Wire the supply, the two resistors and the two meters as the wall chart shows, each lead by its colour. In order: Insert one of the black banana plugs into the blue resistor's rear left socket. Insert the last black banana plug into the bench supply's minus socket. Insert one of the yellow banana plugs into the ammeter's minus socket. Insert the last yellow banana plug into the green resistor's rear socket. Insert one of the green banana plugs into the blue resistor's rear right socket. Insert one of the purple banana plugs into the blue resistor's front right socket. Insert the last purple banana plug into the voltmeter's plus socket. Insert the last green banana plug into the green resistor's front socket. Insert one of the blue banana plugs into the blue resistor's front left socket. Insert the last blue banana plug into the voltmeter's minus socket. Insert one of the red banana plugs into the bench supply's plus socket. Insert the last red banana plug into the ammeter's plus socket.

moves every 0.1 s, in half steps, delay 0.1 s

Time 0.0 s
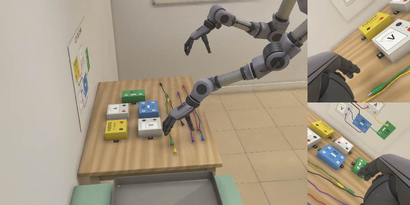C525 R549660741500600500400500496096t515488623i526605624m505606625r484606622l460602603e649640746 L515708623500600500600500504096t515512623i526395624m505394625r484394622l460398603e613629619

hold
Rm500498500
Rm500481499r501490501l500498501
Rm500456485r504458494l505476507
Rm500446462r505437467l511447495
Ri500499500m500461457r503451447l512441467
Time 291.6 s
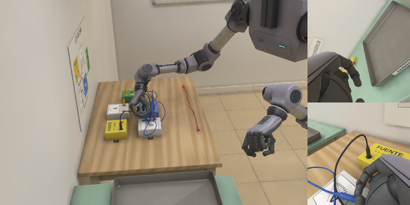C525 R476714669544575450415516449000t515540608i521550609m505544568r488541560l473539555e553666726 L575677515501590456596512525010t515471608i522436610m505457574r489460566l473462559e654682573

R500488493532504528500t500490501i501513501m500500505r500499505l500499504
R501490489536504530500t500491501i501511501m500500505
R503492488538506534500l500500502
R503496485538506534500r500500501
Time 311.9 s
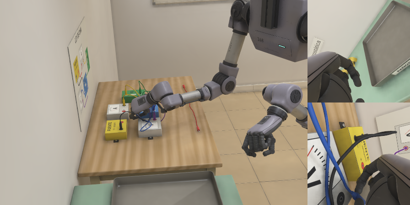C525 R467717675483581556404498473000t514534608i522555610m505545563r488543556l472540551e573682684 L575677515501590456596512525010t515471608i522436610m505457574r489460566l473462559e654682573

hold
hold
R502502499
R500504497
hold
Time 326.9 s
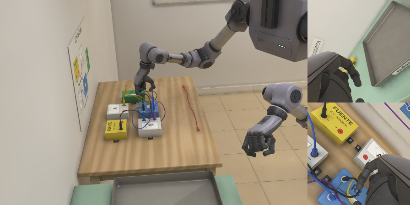C525 R481697703538591514408539497011t516528608i522564610m505544574r489540566l473538559e555665731 L575677515501590456596512525010t515471608i522436610m505457574r489460566l473462559e654682573

R546506589542506531500
R548510595540500535500
R545518594532490536500
R544524593528484536500
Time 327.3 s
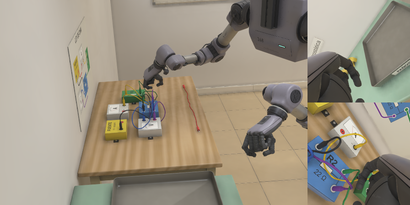C525 R490698723516590540401514508011t516528608i522564610m505544574r489540566l473538559e571663746 L575677515501590457596512525010t515471608i522436610m505457574r489460566l473462559e654682573

R542538587518478534500
R540556578512472531500
R531564560506472524500
R522564536499476516500
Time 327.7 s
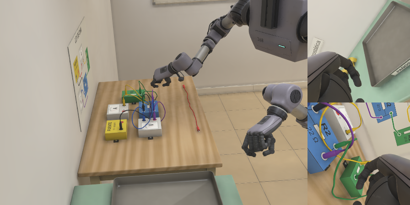C525 R497707741486585551401490490011t516528608i522564610m505544574r489540566l473538559e582637770 L575677515501590457596512525010t515471608i522436610m505457574r489460566l473462559e654682573

R512548516496484508500
R505524506498492504500
hold
hold
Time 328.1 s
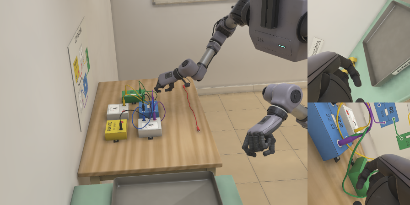C525 R499715744476584549403484481011t516528608i522564610m505544574r489540566l473538559e589637771 L575677515501590456596512525010t515471608i522436610m505457574r489460566l473462559e654682573

hold
R500502500 B501500497
B503499486
B506498469
B509496453
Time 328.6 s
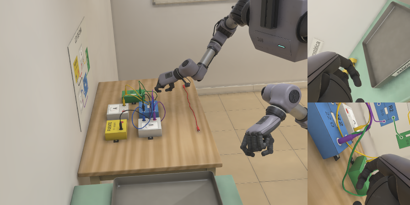C525 R500715746477584549403484482011t516528608i522564610m505544574r489540566l473538559e590638771 L572677515500590456596511524010t515471608i522436610m505457574r489460566l473462559e652682573

B512495441
B513495433
B513495432
B513495434
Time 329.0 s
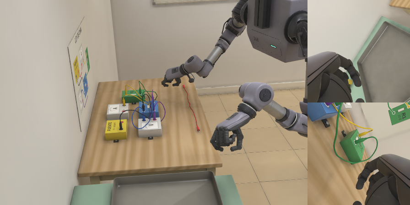C525 R512715766485584552401484499011t516528608i522564610m505544574r489540566l473538559e606637776 L546677527493590457599511508010t515471608i522436610m505457574r489460566l473462559e634682570

B512496443
B509497455
B505498471
hold
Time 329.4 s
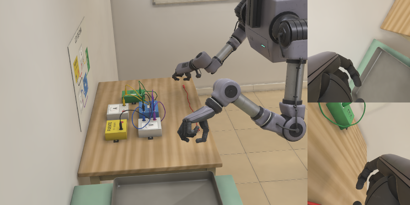C525 R529715784494584554403484516011t516528608i522564610m505544574r489540566l473538559e623637778 L521677543486590459599511491010t515471608i522436610m505457574r489460566l473462559e615682570

hold
hold
hold
hold
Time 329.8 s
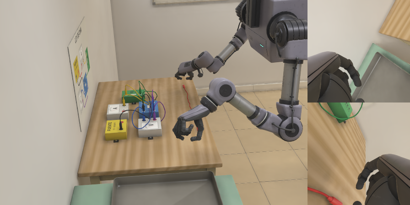C525 R531715786496584554403484518011t516528608i522564610m505544574r489540566l473538559e625637778 L518677545485590459599511488010t515471608i522436610m505457574r489460566l473462559e613682570

R501514504510500503500
R502530509519498505500
R503546508526498505500
R502550509529498505500
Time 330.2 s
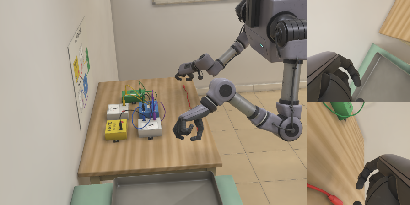C525 R531717788494580559403481516011t516528608i522564610m505544574r489540566l473538559e629646772 L518677545485590459599511488010t515471608i522436610m505457574r489460566l473462559e613682571

R500544503524498504500
R502534499515498503500i500498500
R500526500508498501500t500504500i500495500
R500520500i500495500
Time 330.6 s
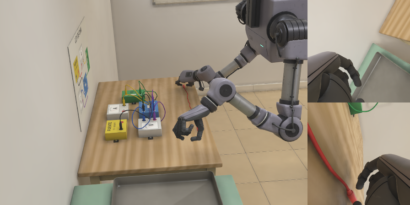C525 R531726789491569572404476511010t516528608i522564610m505544574r489540566l473538559e631660759 L518677545485590459599512488010t515471608i522436610m505457574r489460566l473462559e613682570

R500510500t500504500i500495500
R501506502i499495500
Rt501502501i499495500
Rt501503501i499495500
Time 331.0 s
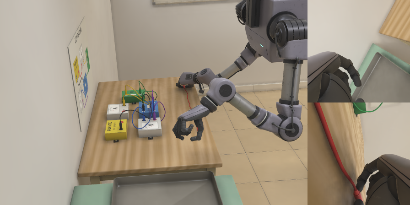C525 R531728789491568573404476510003t514532608i522558610m505544574r489540566l473538559e630662757 L518677545485590459599512488010t515471608i522436610m505457574r489460566l473462559e613682570

Rt501504500i499494499
Rt501500499i500498499
Rt502503498i500496497m500500499r500500499l500500499
R507508500t502506497i500493496m500500497r500500497l500500497
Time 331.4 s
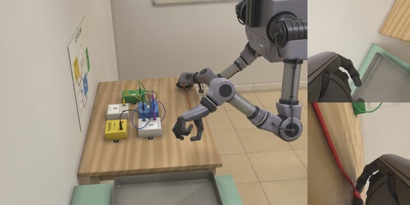C525 R531728789490568573404475510001t515534609i522556610m505544574r489540566l473538559e630662757 L518677545485590459599512488010t515471608i522436610m505457574r489460566l473462559e613682570

R506504498t501507497i499492496
R506494498m500500497r500500497l500500498
R510484500498500501500i499491496m500500497r500500497l500500498
R526478500500500510500i499493496m500500497l500500498
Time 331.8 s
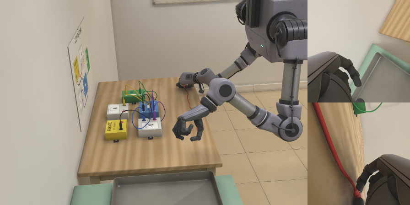C525 R532728789491568573404476511000t515535608i522556609m505544571r489540563l473538556e631662757 L518677545485590459599512488010t515471608i522436610m505457574r489460566l473462559e613682570

R543482500500500520500t502503499i500495498m500500497r500500497l500500498
R559494495500500526500i500496498m500500497l500501498
R563502497498500527500t501504498i499495497m500500497r500501497l500501498
R553512497499500521500t501505498m500500497l500501498
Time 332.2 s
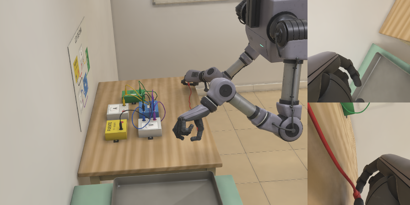C525 R539724788482567572407464511000t515534608i522555610m505544567r489540559l473538554e637655761 L518677545485590459599512488010t515471608i522436610m505457574r489460566l473462559e613682570

R539516498499500516500t501506497i500494496l500501498
R519512498t501505498i500494497m500501498r500501499
R506504501t501503499i500497498l500501499
Rm500501500r500501500
